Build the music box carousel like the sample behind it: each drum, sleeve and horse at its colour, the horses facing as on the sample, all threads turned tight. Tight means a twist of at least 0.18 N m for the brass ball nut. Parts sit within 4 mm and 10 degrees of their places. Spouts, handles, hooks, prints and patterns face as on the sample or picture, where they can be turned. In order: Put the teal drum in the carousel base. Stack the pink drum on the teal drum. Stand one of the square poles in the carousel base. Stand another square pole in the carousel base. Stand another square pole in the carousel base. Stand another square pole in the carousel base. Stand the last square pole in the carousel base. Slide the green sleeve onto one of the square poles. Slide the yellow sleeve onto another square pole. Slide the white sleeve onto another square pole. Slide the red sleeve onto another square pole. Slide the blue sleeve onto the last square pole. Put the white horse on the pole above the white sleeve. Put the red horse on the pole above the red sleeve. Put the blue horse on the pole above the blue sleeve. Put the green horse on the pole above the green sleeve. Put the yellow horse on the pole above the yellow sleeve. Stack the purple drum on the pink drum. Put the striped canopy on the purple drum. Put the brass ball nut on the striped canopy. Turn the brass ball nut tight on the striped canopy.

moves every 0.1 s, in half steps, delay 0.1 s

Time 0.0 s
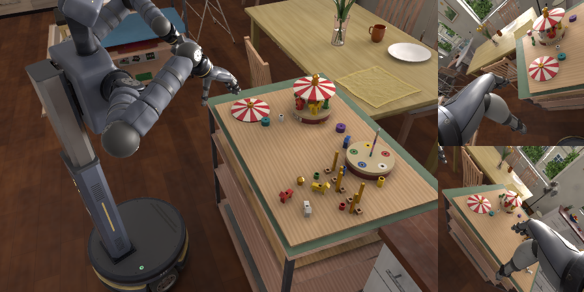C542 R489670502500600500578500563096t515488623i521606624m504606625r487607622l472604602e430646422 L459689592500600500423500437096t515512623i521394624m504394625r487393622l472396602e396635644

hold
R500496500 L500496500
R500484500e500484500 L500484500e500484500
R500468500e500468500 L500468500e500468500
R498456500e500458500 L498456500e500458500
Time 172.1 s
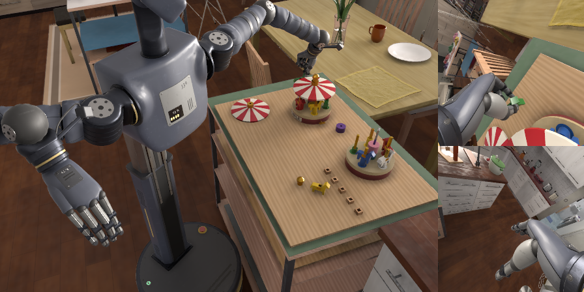C542 R432643359500600500577500436096t515488623i521606624m504606625r487607622l472604602e342617403 L589725625481596481508482402005t515469625i516441626m507456568r490460560l479460554e533636588

L501398494500514500500
L501404486500526500500m500500497r500499498l500499498
L504414476500534500500
L508426461498536500500
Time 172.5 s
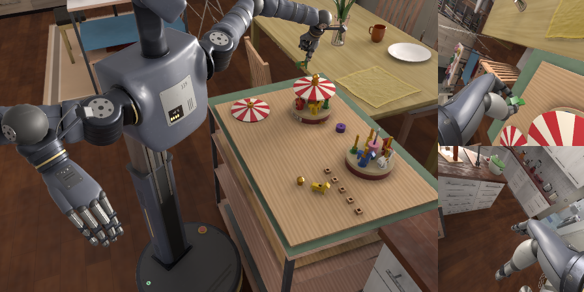C542 R432643359500600500577500436096t515488623i521606624m504606625r487607622l472604602e342617403 L590701622478596486491483402005t515469624i516441626m507456565r490459557l478459552e520628594

L511436449498538501500m500499498r500499499l500499499e471488509
L515448440500538502500e482494506
L517458432500536500500
L517468422500536500500r499498499
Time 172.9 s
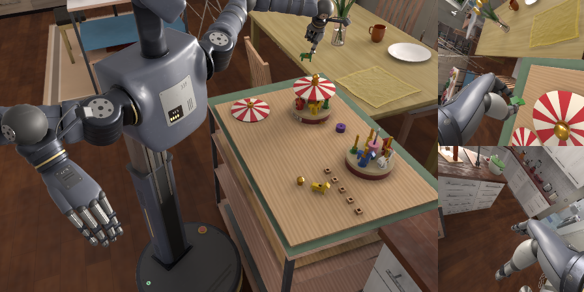C542 R432643359500600500577500436096t515488623i521606624m504606625r487607622l472604602e342618403 L592689610475596492464483408005t515469624i516441626m507455563r490458556l478458551e515626595

L519476416500538500500
L521484408498536500500
L522490404498536500500
L523498401500536502500
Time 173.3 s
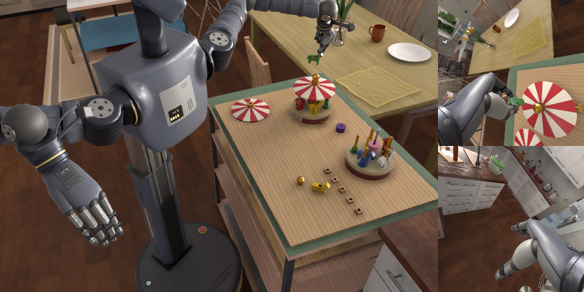C542 R432643359500600500577500436096t515488623i521606624m504606625r487607622l472604602e342618403 L597685590474596499440483422005t515469624i516441626m507455563r490457556l478458551e517626595

L522504396500536502500
L522508394498536500500
L522512394498536500500
L522518396500534500500
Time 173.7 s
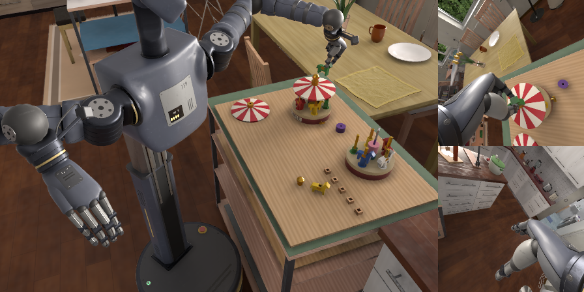C542 R432643359500600500577500436096t515488623i521606624m504606625r487607622l472604602e342618403 L601686571474596506423483439005t515469624i516441626m507455563r490457556l478458551e523627593

L522522396500534500500
L524524397498534500500
L523526399498534500500
L521528398500536500500
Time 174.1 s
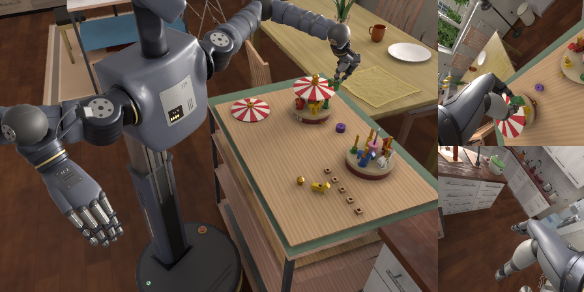C542 R432643359500600500577500436096t515488623i521606624m504606625r487607622l472604602e342618403 L607692545476596513408482464005t515469624i516441626m507455563r490457556l478458551e536633585

L521530400500536500500
L520532404500536500500
L519534408500536500500
L517532416498536500500
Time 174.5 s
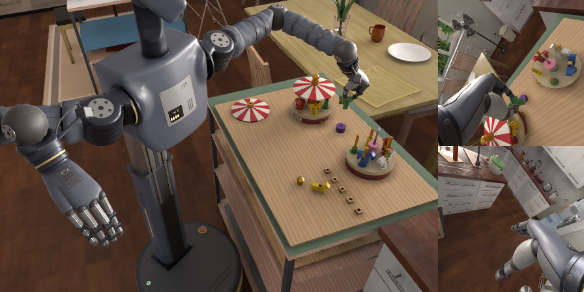C542 R432643359500600500577500436096t515488623i521606624m504606625r487607622l472604602e342618403 L611698526480596519402482487005t515469624i516441626m507455563r490457556l478458551e545638579

L515532423498538500500
L513530433500538498500
L511530441500536500500
L510526453498536500500e515508481
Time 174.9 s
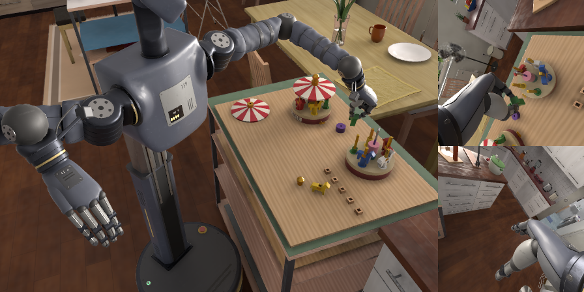C542 R432643359500600500577500436096t515488623i521606624m504606625r487607622l472604602e342618403 L614705510486596524403482515005t515469624i516441626m507455563r490457556l478458551e552643571

L507522463498536500500e509498490
L504518476499534498500e503502495
L501520488500530500500e497504503
L499524496500516500500
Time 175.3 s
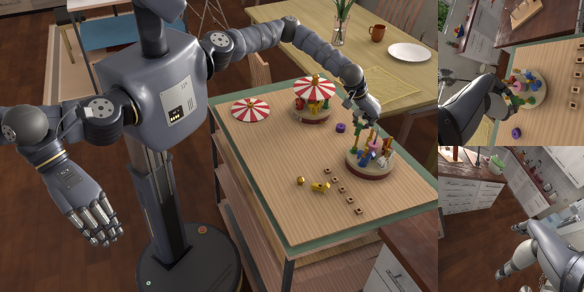C542 R432643359500600500577500436096t515488623i521606624m504606625r487607622l472604602e342618403 L616710503493596527411482543005t515469624i516441626m507455563r490457556l478458551e555645568

L499524498
L500516500
hold
hold
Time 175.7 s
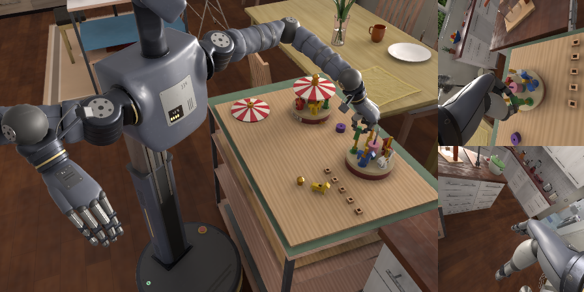C542 R432643359500600500577500436096t515488623i521606624m504606625r487607622l472604602e342617403 L616714503494596526412483544005t515469624i516441626m507455563r490457556l478458551e555646568

hold
L500500502499502498500
L500504502498502493500
L500508502499500489500
L500508500499500489500
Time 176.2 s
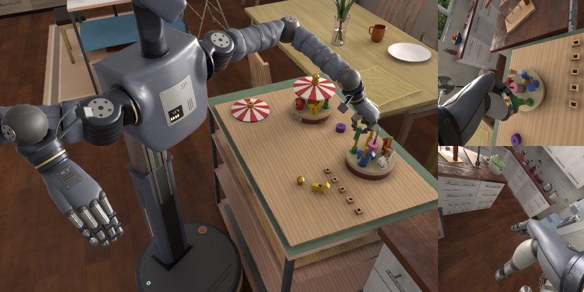C542 R432643359500600500577500436096t515488623i521606624m504606625r487607622l472604602e342617403 L616714503498597525412486545005t515469624i516441626m507455563r490457556l478458551e554646569

L500508500500500494500
L500508500
L500508500
L500508500
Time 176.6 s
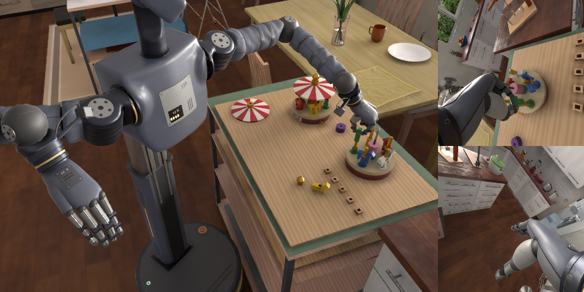C542 R432643359500600500577500436096t515488623i521606624m504606625r487607622l472604602e342617403 L616716503502597525411490545005t515469624i516441626m507455563r490457556l478458551e554646569

L500506500
hold
hold
hold
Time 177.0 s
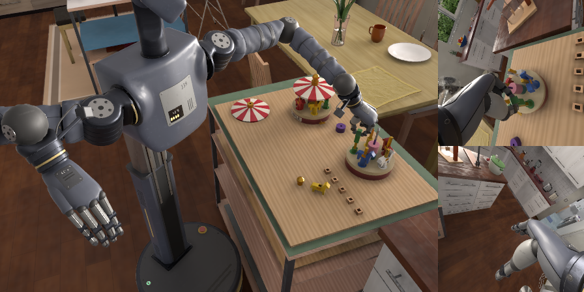C542 R432643359500600500577500436096t515488623i521606624m504606625r487607622l472604602e342617403 L616717503502597525411490545005t515469624i516441626m507455563r490457556l478458551e554646569

L500512500
L500526500
L500542500500498500500
L500550500
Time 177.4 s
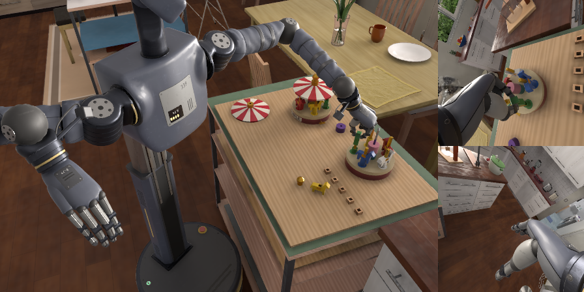C542 R432643359500600500577500436096t515488623i521606624m504606625r487607622l472604602e342617403 L616721503501597525411490545005t515469624i516441626m507455563r490457556l478458551e554647568

L500546498
L502536500
L500524500
L498516501
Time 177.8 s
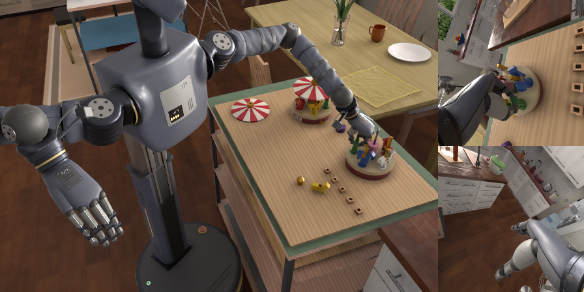C542 R432643359500600500577500436096t515488623i521606624m504606625r487607622l472604602e342617403 L617731503501597525411490544005t515469624i516441626m507455563r490457556l478458551e555651566

hold
L500502500
hold
hold
Lt501491498i502510497
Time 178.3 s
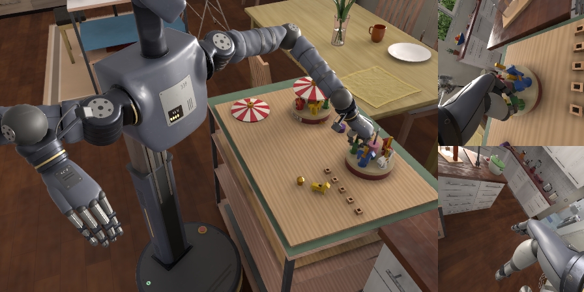C542 R432643359500600500577500436096t515488623i521606624m504606625r487607622l472604602e342617403 L616732503501597525411490544005t515469624i516441626m507455563r490457556l478458551e555651566

L500500500t500497499i500503499
L500498500t500501500i500499500
L500494500t500502500i499498500
L500480500t500503500i500497500
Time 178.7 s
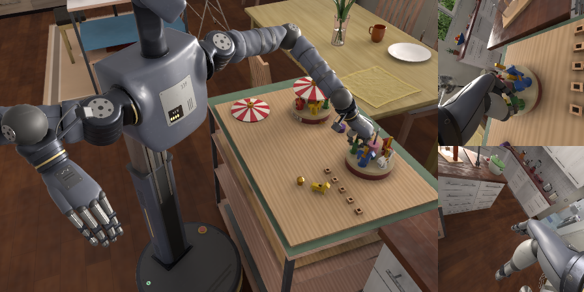C542 R432643359500600500577500436096t515488623i521606624m504606625r487607622l472604602e342617403 L616732503501597525411490544008t515470624i516440626m507455563r490457556l478458551e555651566

L500464500500502500500t500504500i499496500
L498450500498510500500t500510500i500488500m500501505r500502504l501502504
L497448497496518501500t500507500m500501504l500501503
L493456494493526502500m500501508r500502506l501502505
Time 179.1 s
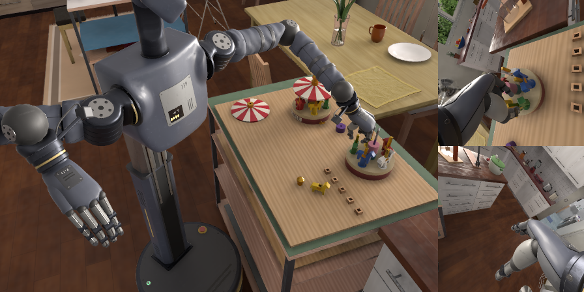C542 R432643359500600500577500436096t515488623i521606624m504606625r487607622l472604602e342617403 L616723503503597524413490549019t515478624i515431626m507456565r490458558l478459553e554648568

L487468486491534504500m500500506l500500503
L482478481491536504500m500500506r500500504l500500503
L477486478493536504500r500500502l500500502
L472494470493536504500r500500502
